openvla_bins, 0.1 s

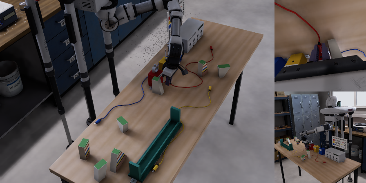R 169 -51 1906, -9 68 72, -50 60 -62, 12. Base. Camera 1296, -6 -74 -67

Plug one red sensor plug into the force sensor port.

127 128 129 128 128 128 0 128 128 128
